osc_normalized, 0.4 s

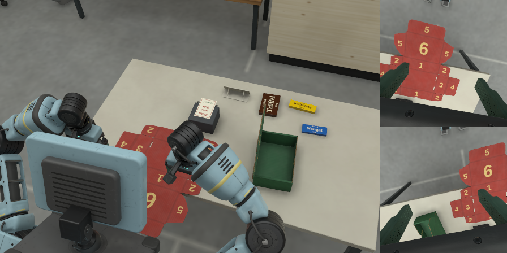R 386 -196 452, 0 0 -100, 0 100 0, 110. L 402 162 426, 0 0 -100, 0 100 0, 110. Base. Camera -128 -470 1445, 55 28 -78, 36 -93 -7

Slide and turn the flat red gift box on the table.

[0.008, 0.001, -0.129, 0.000, 0.001, -0.097, -0.27, 0.038, -0.064, -0.104, -0.011, 0.010, -0.083, -0.27, 0.000, 0.000, 0.000]
